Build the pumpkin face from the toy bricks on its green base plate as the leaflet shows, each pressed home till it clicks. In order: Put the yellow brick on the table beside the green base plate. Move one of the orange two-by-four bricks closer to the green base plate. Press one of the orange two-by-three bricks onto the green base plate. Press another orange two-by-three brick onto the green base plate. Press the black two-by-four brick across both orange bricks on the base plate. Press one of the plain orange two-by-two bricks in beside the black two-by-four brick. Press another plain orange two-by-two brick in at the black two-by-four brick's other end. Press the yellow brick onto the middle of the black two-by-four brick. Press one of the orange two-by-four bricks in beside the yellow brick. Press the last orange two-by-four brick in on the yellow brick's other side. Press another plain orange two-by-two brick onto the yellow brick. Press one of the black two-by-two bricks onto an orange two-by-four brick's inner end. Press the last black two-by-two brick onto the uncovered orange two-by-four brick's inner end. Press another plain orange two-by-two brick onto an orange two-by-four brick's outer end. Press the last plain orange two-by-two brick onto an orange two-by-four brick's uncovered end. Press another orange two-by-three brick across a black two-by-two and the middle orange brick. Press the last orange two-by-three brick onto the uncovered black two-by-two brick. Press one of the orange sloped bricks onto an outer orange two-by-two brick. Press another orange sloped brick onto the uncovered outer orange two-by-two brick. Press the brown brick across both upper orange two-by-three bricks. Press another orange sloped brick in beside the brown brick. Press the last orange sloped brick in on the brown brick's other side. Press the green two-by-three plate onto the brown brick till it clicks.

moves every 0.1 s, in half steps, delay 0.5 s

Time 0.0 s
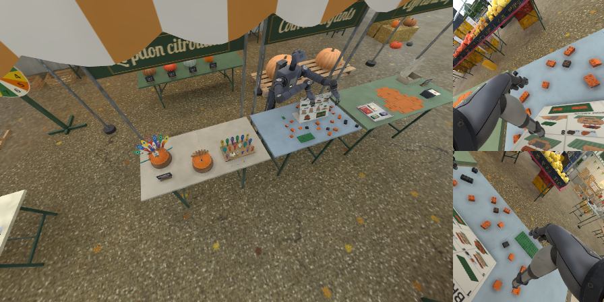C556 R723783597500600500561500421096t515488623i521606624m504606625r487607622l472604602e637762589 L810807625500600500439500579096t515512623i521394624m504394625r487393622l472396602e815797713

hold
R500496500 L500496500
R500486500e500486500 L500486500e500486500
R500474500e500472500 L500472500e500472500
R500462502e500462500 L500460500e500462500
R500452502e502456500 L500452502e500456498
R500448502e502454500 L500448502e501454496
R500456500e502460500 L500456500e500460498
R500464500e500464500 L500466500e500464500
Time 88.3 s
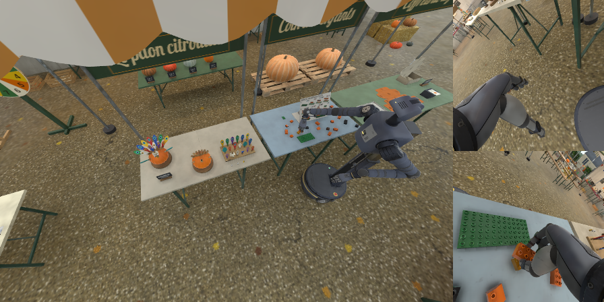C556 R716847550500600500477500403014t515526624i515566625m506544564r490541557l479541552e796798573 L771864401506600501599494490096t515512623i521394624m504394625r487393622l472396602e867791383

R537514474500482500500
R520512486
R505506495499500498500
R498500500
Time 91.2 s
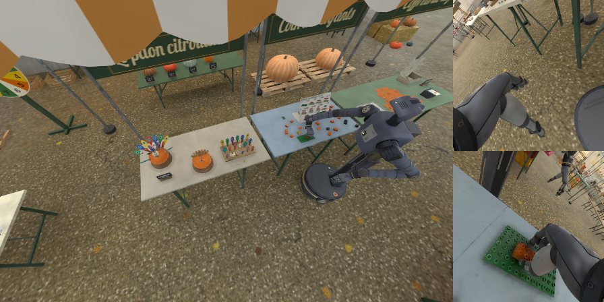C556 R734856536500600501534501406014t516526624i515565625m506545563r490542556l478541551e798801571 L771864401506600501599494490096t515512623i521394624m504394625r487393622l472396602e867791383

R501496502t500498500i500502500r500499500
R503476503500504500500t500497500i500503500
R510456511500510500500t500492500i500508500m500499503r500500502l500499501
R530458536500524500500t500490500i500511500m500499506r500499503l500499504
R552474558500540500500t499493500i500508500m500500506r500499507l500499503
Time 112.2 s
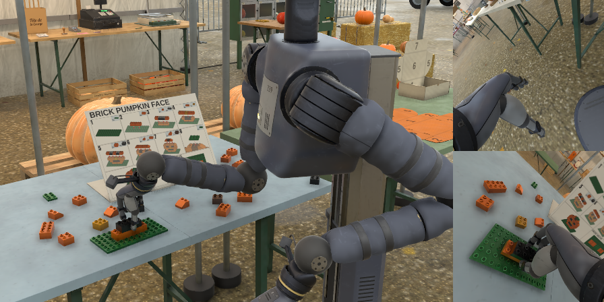C520 R432671584499600498437501578019t514523624i516567625m507545563r490543556l478542551e516646603 L517682472506600503597494525096t515512623i521394624m504394625r487393622l472396602e613609487

R587508608501518498500m499500504r500500502l500500503
R587508608501518498500m500501503r500500502l500500502
R585508607503518499500m500500502
R585508607503520499500r500500502
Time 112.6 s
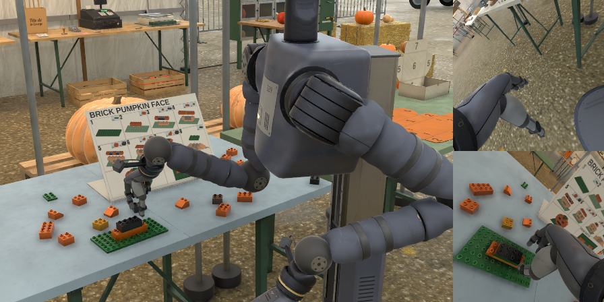C520 R438662592499600498441501581031t515515624i515577625m507544567r490541559l478541554e520645607 L517682472506600503597494525096t515512623i521394624m504394625r487393622l472396602e613609487

R585508607501520498500r500500502l501500501e601444529
R585508607501520498500e598440522
R585506607503520499500e590438512
R586508605501518498500e584438503
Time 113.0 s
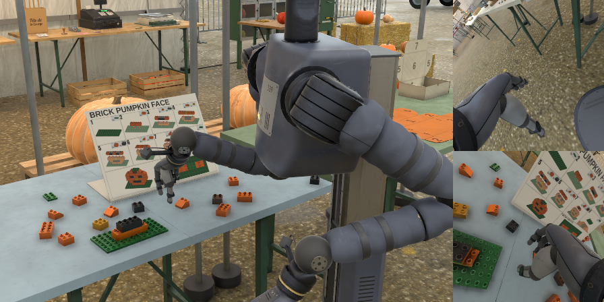C520 R456663615499600498452501588033t515514624i515579625m506543573r490541563l478540558e541640620 L517682472506600503597494525096t515512623i521394624m504394625r487393622l472396602e613609487

R585508604501516498500e573440498
R581506602502516501500e563444496
R573506592502514501500e548452496
R562508577501512498500e534460499
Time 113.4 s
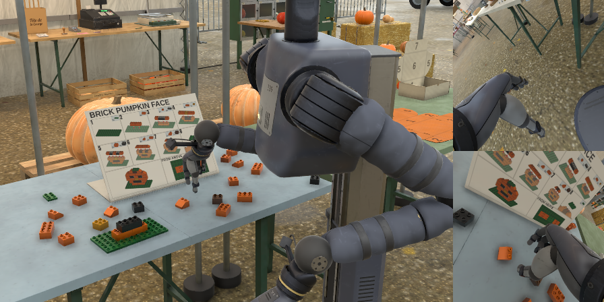C520 R477665641500600499466500594033t515514624i515579625m506543574r490541566l479539559e568626626 L517682472506600503597494525096t515512623i521394624m504394625r487393622l472396602e613609487

R546514557e521474497
R531520540e512486496
R516514520502502501500e507496497
R506504506e501500498
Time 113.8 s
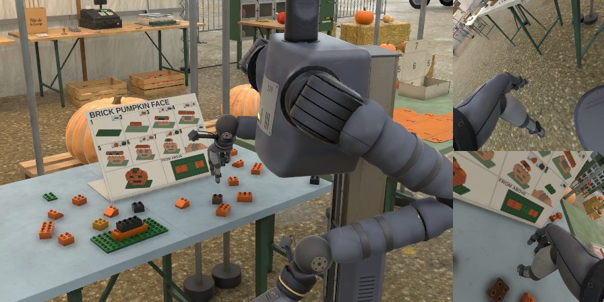C520 R494666663499600500478500597033t515514624i515579625m506543574r490541566l479539559e582613626 L517682472506600503597494525096t515512623i521394624m504394625r487393622l472396602e613609487

R500500500
hold
hold
hold
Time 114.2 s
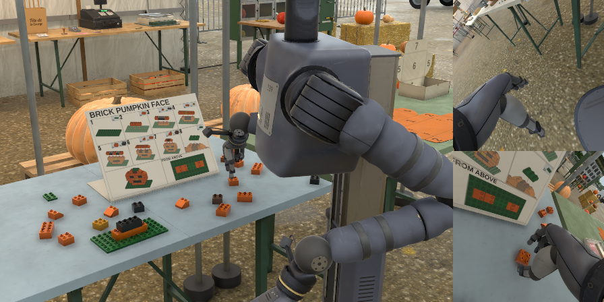C520 R503669674500600500482500598033t515514624i515579625m506543574r490541566l479539559e585609626 L517682472506600503597494525096t515512623i521394624m504394625r487393622l472396602e613609487

R501516498t500505500i500495500
R502530497
R504532498t500505500i500495500
R500524500t500504500i500495500
R500516500t500504500i500495500
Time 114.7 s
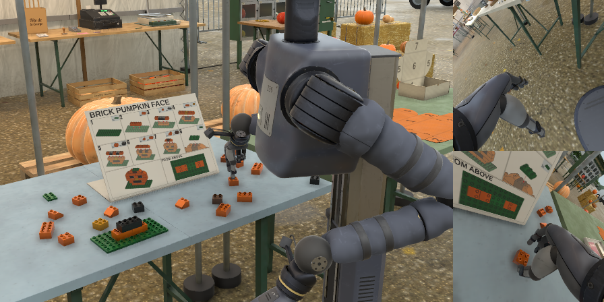C520 R503670674500600500482500598033t515514624i515579625m506543574r490541566l479539559e585610626 L517682472506600503597494525096t515512623i521394624m504394625r487393622l472396602e613609487

R500508500i500495500
Rt500504500i500495500
Rt500504500i500495500
Rt500504500i500495500
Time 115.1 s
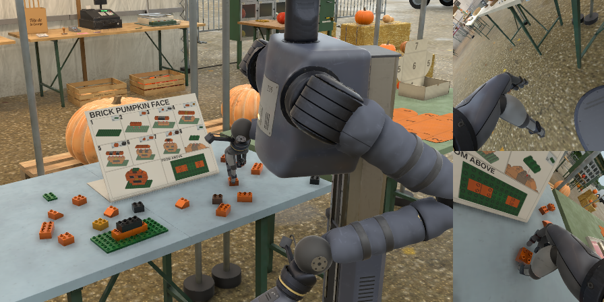C520 R504674674500600500482500598026t515518624i515574625m506543574r490541566l479539559e584612624 L517682472506600503597494525096t515512623i521394624m504394625r487393622l472396602e613609487

Rt500505499i500494498
Rt502519495i503481493m500500497r500500498l500500498
R500496500t503531489i505470487r500500497
R498474496500498500500t504535486i506467485m500500497l501500497
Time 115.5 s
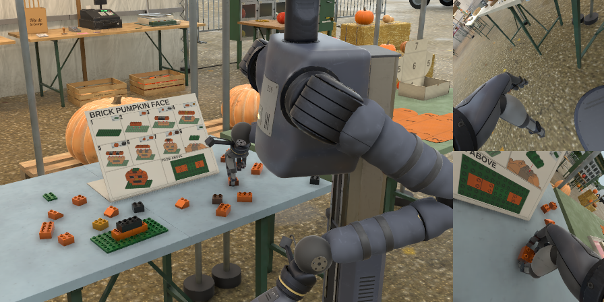C520 R504677674500600500482500598019t515522624i515569626m506543574r490541566l479539559e584613623 L517682472506600503597494525096t515512623i521394624m504394625r487393622l472396602e613609487

R491450489t503535486i505467485m500500497r500500497e506482516
R469450463500494500500m500500497r500500497l501501498
R448466434500490500500m500500497l500500498
R433480413500486500500m500500497r500500497l500500498
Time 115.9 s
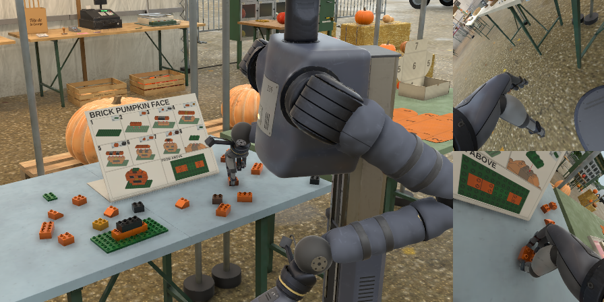C520 R504676674500600500482500598015t515524624i516565625m506543573r490541565l479539558e584613623 L517682472506600503597494525096t515512623i521394624m504394625r487393622l472396602e613609487

R425486403498484499500e454544508
R422490400498482499500t505534486m500500497r500501497l500501498e443548510
R422492400500480500500e435554507
R420492399500480500500m500500497l500501498e426558504
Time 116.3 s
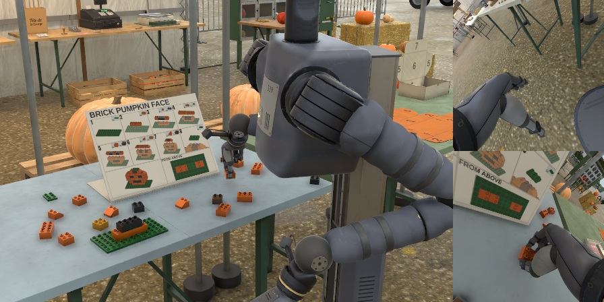C520 R498667666500600500478500598014t515526624i516566625m506544569r490541561l479540555e583612625 L517682472506600503597494525096t515512623i521394624m504394625r487393622l472396602e613609487

R423492399498480499500m500501498r499501498e417558498
R423490399498480499500e410556491
R423492399500480500500e404554482
R420490399499482502500e400550474
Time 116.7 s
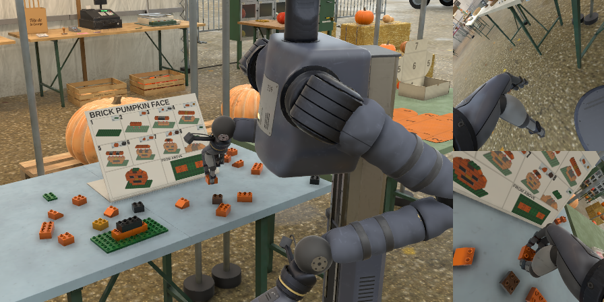C520 R482665645500600500466500594014t515526624i516566625m506544565r490541558l479541553e572623626 L517682472506600503597494525096t515512623i521394624m504394625r487393622l472396602e613609487

R422490400497482501500
R425492403498482499500
R429492408498484499500
R437492418500486500500
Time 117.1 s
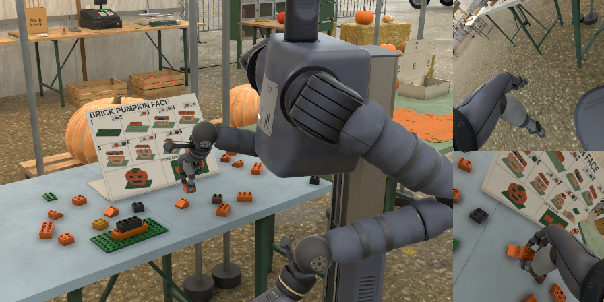C520 R466663624500600501453499588014t515526624i516566625m506544563r490542556l478541551e553635624 L517682472506600503597494525096t515512623i521394624m504394625r487393622l472396602e613609487

R447496429499490502500
R460506447499494502500
R474514463
R488510482e487500494
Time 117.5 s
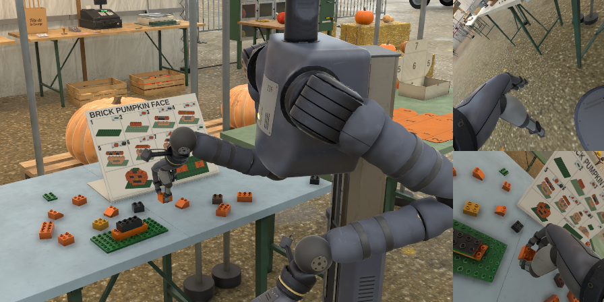C520 R452661605501600501443500582014t515526624i516566625m506544563r490542556l478541551e536642618 L517682472506600503597494525096t515512623i521394624m504394625r487393622l472396602e613609487

R496504495
hold
hold
R502508501498498499500
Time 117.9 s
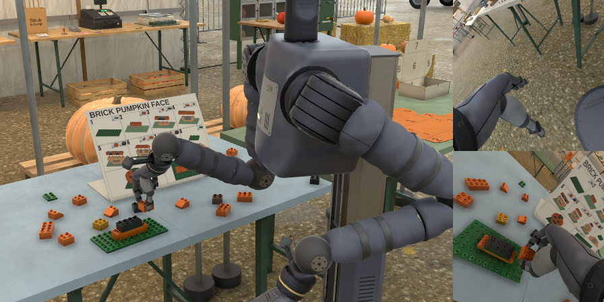C520 R441662591500600501438500578014t515526624i516566625m506544563r490542556l478541551e521645608 L517682472506600503597494525096t515512623i521394624m504394625r487393622l472396602e613609487

R502518504499498497500
R502524504
R502524501
R499520497
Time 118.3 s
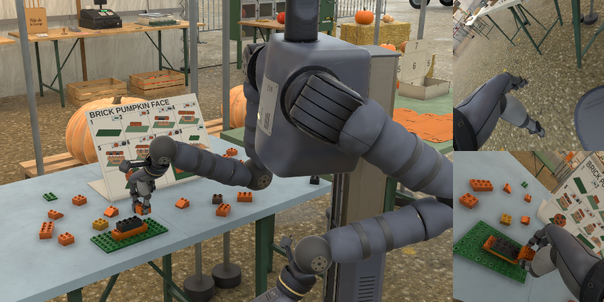C520 R440662590500600500438500578014t515526624i516566625m506544563r490542556l478541551e521645608 L517682472506600503597494525096t515512623i521394624m504394625r487393622l472396602e613609487

R498514499
R498510499
R500510500
R500514500
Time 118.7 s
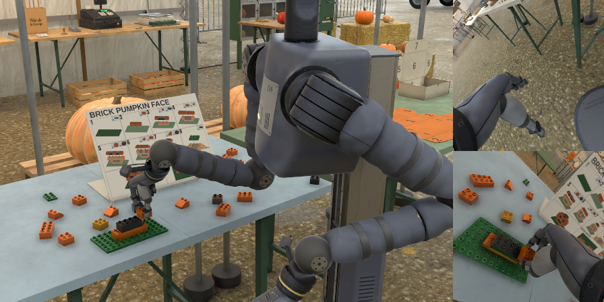C520 R441666591501600500437501578014t515526624i516566625m506544563r490542556l478541551e522645609 L517682472506600503597494525096t515512623i521394624m504394625r487393622l472396602e613609487

R500516500
R500516500
R500514500
hold
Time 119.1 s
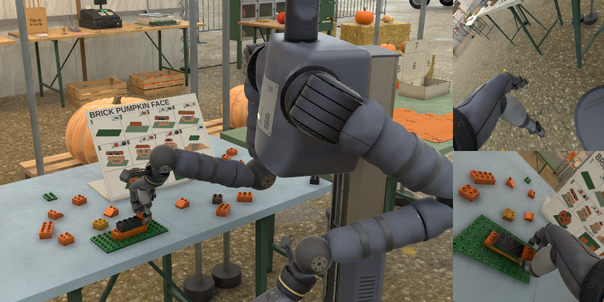C520 R440670590501600500437501578014t515526624i516566625m506544563r490542556l478541551e524645608 L517682472506600503597494525096t515512623i521394624m504394625r487393622l472396602e613609487

hold
R502510501
R502504501
hold
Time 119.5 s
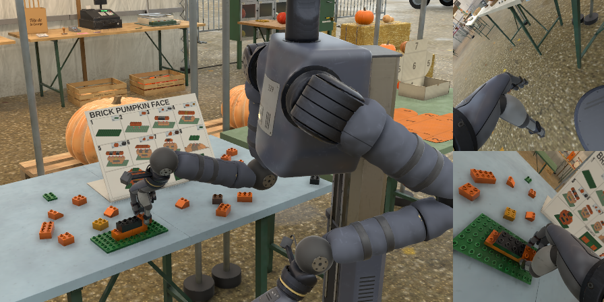C520 R440671590500600500437500578014t515526624i516566625m506544563r490542556l478541551e524645608 L517682472506600503597494525096t515512623i521394624m504394625r487393622l472396602e613609487

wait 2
R500502500t503518495i502482494
R500500500t500499500i500499500
R500498500t500498500i500501500
R500494500t500498500i500502500
R498474499t500498500i500503500
R491456496500498500500t500493500i500508500m500499503r500499502l500499502
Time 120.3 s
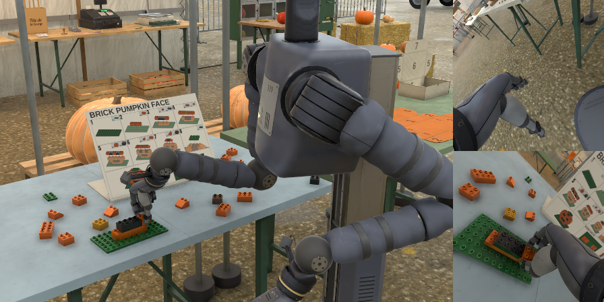C520 R440670590501600500437500578014t515526624i516566625m506544563r490542556l478541551e524645608 L517682472506600503597494525096t515512623i521394624m504394625r487393622l472396602e613609487

R457456488500496500500t500490500i500511500m500500506r501497503l501498503e442500490
R419470477500496500500t500493500i499508500m500499507r500499506l500499505e413496479
R391488469500494500500m500500506r500500504e401490468
R382504465500492500500m500500505r500499503l500500502e402482464
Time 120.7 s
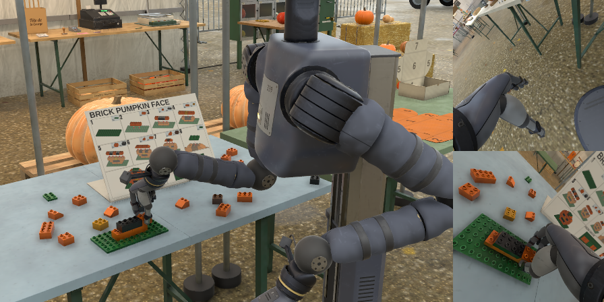C520 R440669590501600500437501578019t515523624i516568625m506544563r490542556l478541551e523645608 L517682472506600503597494525096t515512623i521394624m504394625r487393622l472396602e613609487

R382514465499492502500r500500502l501500502e411478465
R388520466501492503500m500500502r500500502e417474469
R400520470501494503500r500500502e420468487
R414520474499496502500r500500502l500500502e425464505
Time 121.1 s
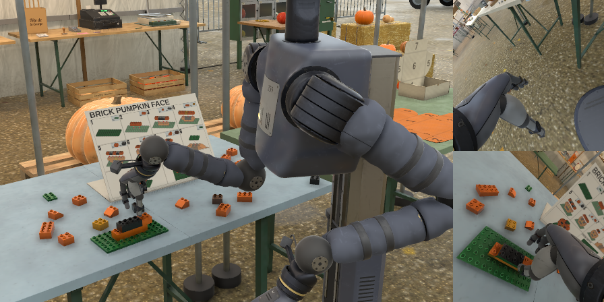C520 R432662588501600500436501577032t515514624i515578625m506544569r490540560l478539554e512645605 L517682472506600503597494525096t515512623i521394624m504394625r487393622l472396602e613609487

R436524484r500500502e443468513
R459526490499498502500e463476512
R480518494e483488508
hold
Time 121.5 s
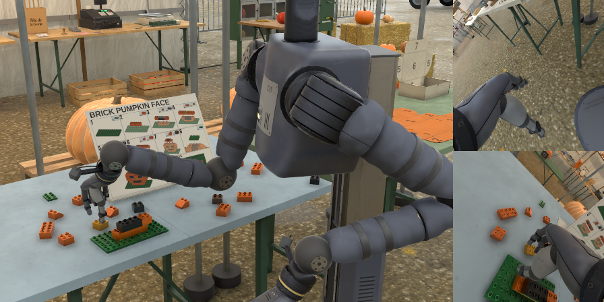C520 R407664580501600500431500573033t515514624i515579625m506544574r490540563l479539558e493640598 L517682472506600503597494525096t515512623i521394624m504394625r487393622l472396602e613609487

hold
hold
R502516501t500504500i500496500e499498512
R503530502t500505500i500495500e497496519
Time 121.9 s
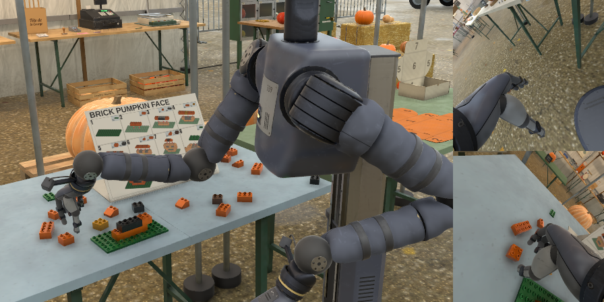C520 R393669576501600500430500571033t515514624i515579625m506544574r490540566l478539559e480633599 L517682472506600503597494525096t515512623i521394624m504394625r487393622l472396602e613609487

R503532502t500505500i500495500e500498514
R502526501t500504500i500495500
R501516498t500504500i500495500
Ri500495500
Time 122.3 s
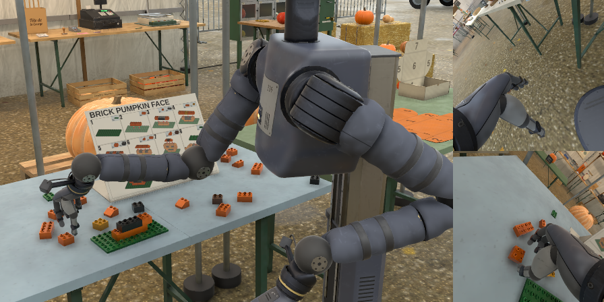C520 R392670576500600500430500571032t515514624i515579625m506544574r490540566l478539559e479633600 L517682472506600503597494525096t515512623i521394624m504394625r487393622l472396602e613609487

R500502500t500503500i500495500
Rt500503500i500495500
Rt500503500i500495500
Rt500501500i500499500
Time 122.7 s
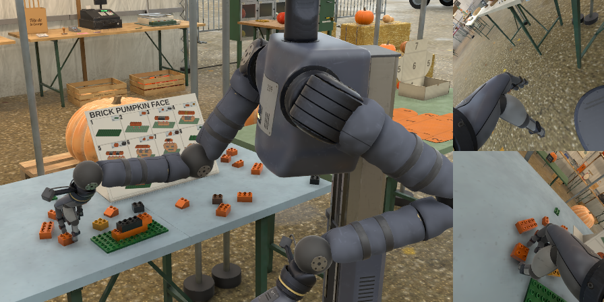C520 R393676576500600500430500571024t515520624i515573625m506544574r490540566l478539559e479633602 L517682472506600503597494525096t515512623i521394624m504394625r487393622l472396602e613609487

Rt501512497i502487496m500500499r500501499l501500499
R500496500t502526492i504474490m500500497r500500497l501500497
R503474499t503535487i506466484
R512452501m500500497r500500497l500500497
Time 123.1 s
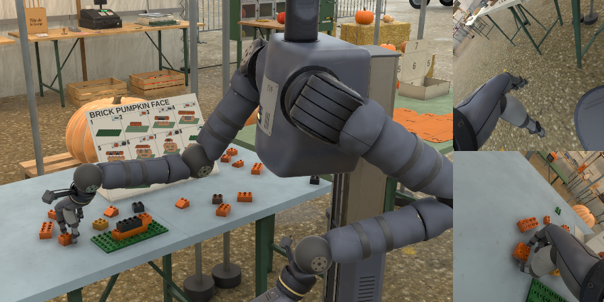C520 R393677576500600500430500571018t515523624i515567626m506543574r490540566l478539559e479633601 L517682472506600503597494525096t515512623i521394624m504394625r487393622l472396602e613609487

R538446501500504500500t504535486i507466484m500500497r500500497
R568454502500506500500m500500497r500500497l500500498e539524509
R592464503500508500500m500500497r500500497l501501498e555530515
R599472503501508498500
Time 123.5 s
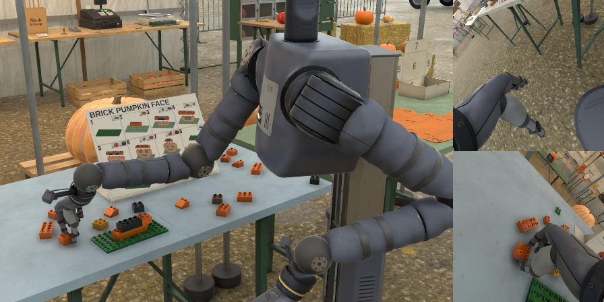C520 R393676576500600500430500571015t515525624i515565625m506544572r490540564l479540558e479633601 L517682472506600503597494525096t515512623i521394624m504394625r487393622l472396602e613609487

R592478503501506498500m500500497r500501497l500501498
R577486503501504498500
R560498504m500500497l500500498
R542508502501502498500
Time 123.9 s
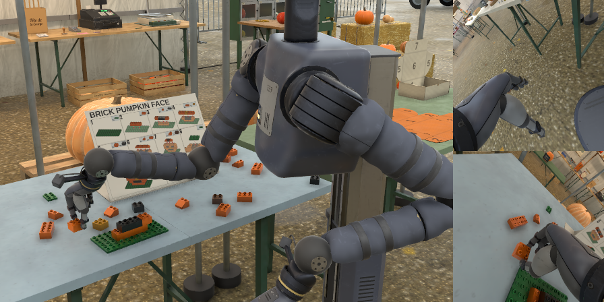C520 R403665576500600500432500573014t515525624i515565625m507544568r490540560l479540555e483635604 L517682472506600503597494525096t515512623i521394624m504394625r487393622l472396602e613609487

R523508501m500501498r499501499l500501499
hold
hold
Rr500502499
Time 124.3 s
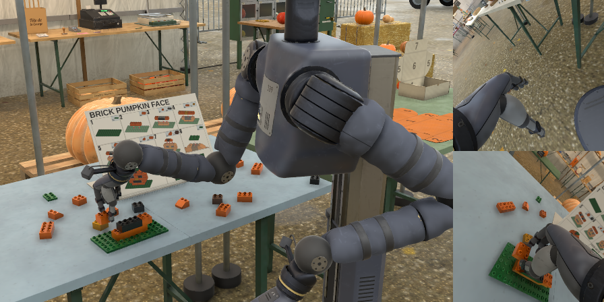C520 R422661577500600500435500576014t515525624i515565625m507544565r490541557l479541552e496640608 L517682472506600503597494525096t515512623i521394624m504394625r487393622l472396602e613609487

R500502500
R500510500497500501500
R501518503495500504500
R501524503
R501524503
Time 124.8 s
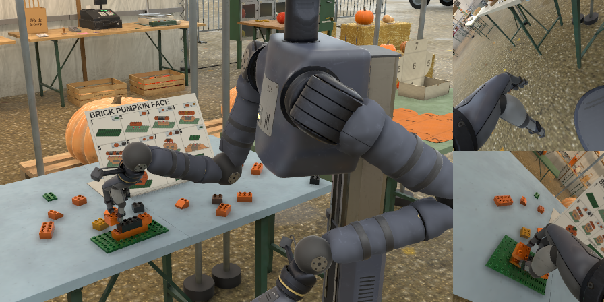C520 R425662577500600501435500576015t515525624i515565625m507545563r490542556l478542551e499641608 L517682472506600503597494525096t515512623i521394624m504394625r487393622l472396602e613609487

R502522501
R500516500
R500510500
R500510500
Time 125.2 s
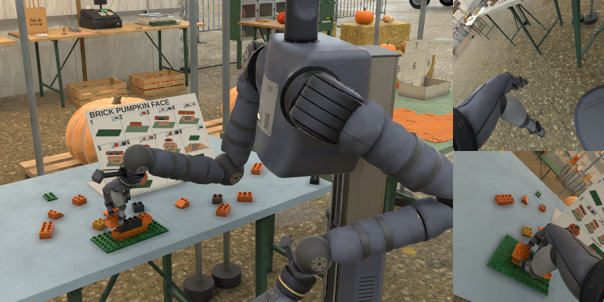C520 R425665578499600498435500576015t515525624i515565625m507545563r490543556l478542551e500642609 L517682472506600503597494525096t515512623i521394624m504394625r487393622l472396602e613609487

R500512500
R500516500
R500516500
R502516501e501498506
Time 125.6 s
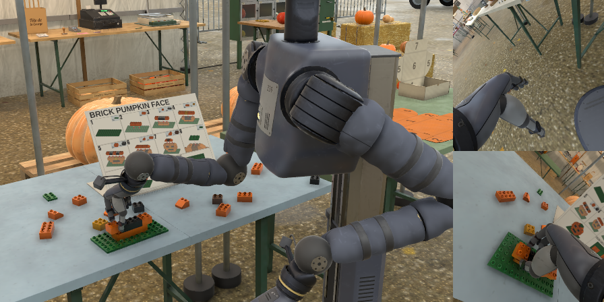C520 R425669578499600498435500576015t515525624i515565625m507545563r490543556l478542551e502642609 L517682472506600503597494525096t515512623i521394624m504394625r487393622l472396602e613609487

hold
hold
R500510500
R500506500
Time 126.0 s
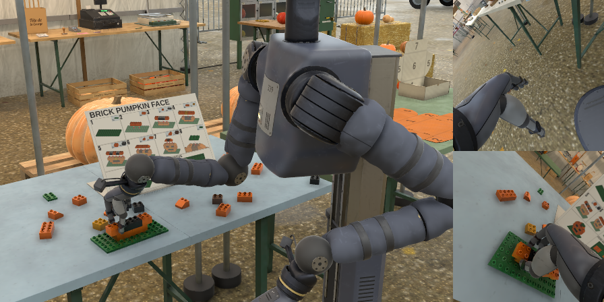C520 R425671578498600498435500576015t515525624i515565625m507545563r490543556l478542551e503642609 L517682472506600503597494525096t515512623i521394624m504394625r487393622l472396602e613609487

hold
R500506500
hold
hold
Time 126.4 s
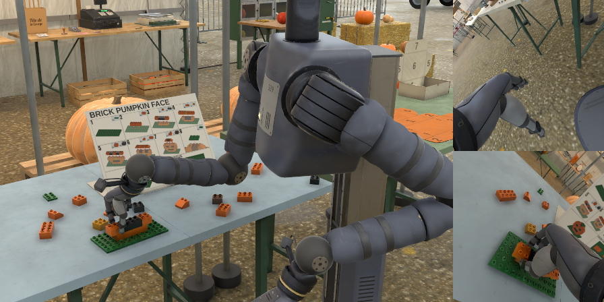C520 R425671578498600498435500576015t515526624i515565625m507545563r490543556l478542551e503642610 L517682472506600503597494525096t515512623i521394624m504394625r487393622l472396602e613609487

R500502500t502518495i503482494
R500500500t500501500i500499500
R500498500t500499500i500501500
R500494500t500498500i500502500
R499472502500498500500t500497500i500503500
R493452510500494500500t500493500i500507500m500499503r500499502l500499501
R473456540501484498500t500491500i500511500m500499506r500497503l500500503
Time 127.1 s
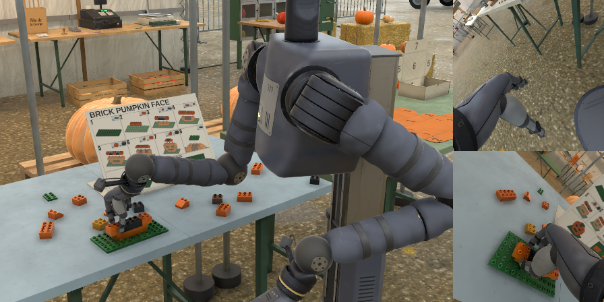C520 R425670578499600498435500576016t515525624i515566625m507545563r490543556l478542551e503642610 L517682472506600503597494525096t515512623i521394624m504394625r487393622l472396602e613609487

R452476569501472498500m500500506r500499505l500499504
R444504581503468499500t500497500m500500506r500499504e490474577
R449526574503472499500m500500506l501498505e497474570
R462536554500482500500r500500502l501498503
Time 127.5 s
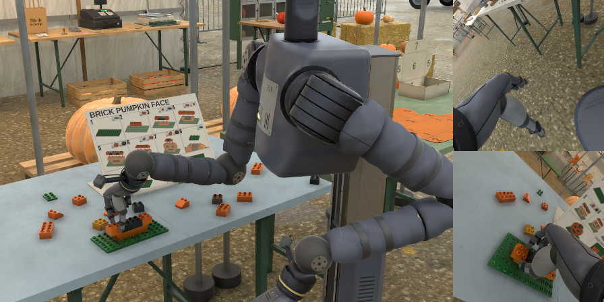C520 R425665578499600498434500575022t515520624i515571625m507544563r490543556l478542551e501641610 L517682472506600503597494525096t515512623i521394624m504394625r487393622l472396602e613609487

R478536533500490500500r500500502l501499503
R490524515r500500502
R497510505r500500502
Rr500500502l500500501
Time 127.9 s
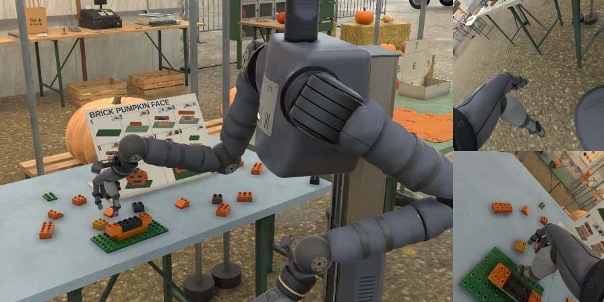C520 R414665593500600500420500560033t515514624i515579625m507544572r490541561l478540556e498636624 L517682472506600503597494525096t515512623i521394624m504394625r487393622l472396602e613609487

Rr500500502
hold
R496500492500496500500
R492500487500494500500
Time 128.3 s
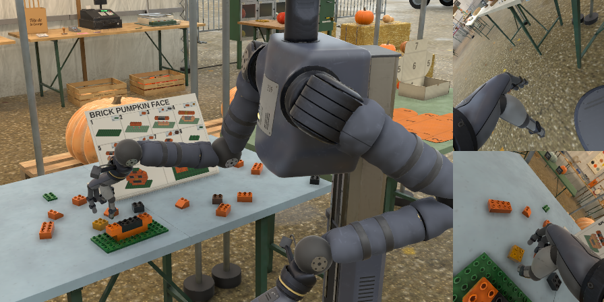C520 R411670598500600500417500556033t515514624i515580625m507544574r490541564l479539559e499635627 L517682472506600503597494525096t515512623i521394624m504394625r487393622l472396602e613609487

R493500488
R498500496500498500500
hold
hold
hold
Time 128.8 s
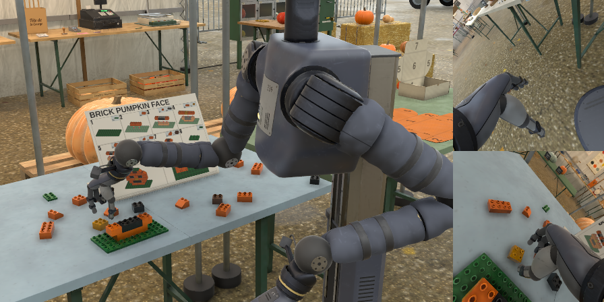C520 R410670598500600500417500555033t515514624i515580625m507544574r490541566l479539560e499635627 L517682472506600503597494525096t515512623i521394624m504394625r487393622l472396602e613609487

Re509512479
Re519524457
R501500498e522528445
Re520526444
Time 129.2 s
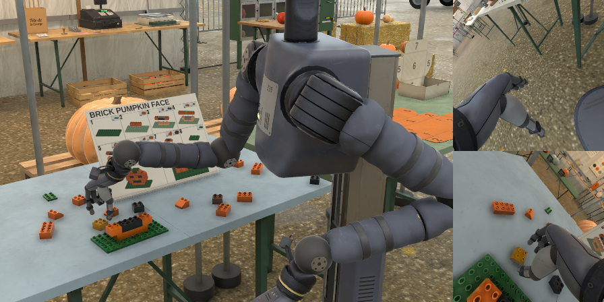C520 R410670596500600500416500554033t515514624i515580625m507544574r490541566l479539560e498635626 L517682472506600503597494525096t515512623i521394624m504394625r487393622l472396602e613609487

Re516516458
hold
hold
hold
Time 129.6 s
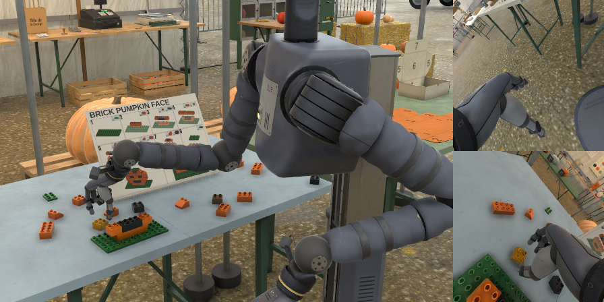C520 R410670596500600500416500554033t515514624i515580625m507544574r490541566l479539560e500638622 L517682472506600503597494525096t515512623i521394624m504394625r487393622l472396602e613609487

hold
R500514500t500505500i500495500
R500526500
R501530498t500505500i500495500
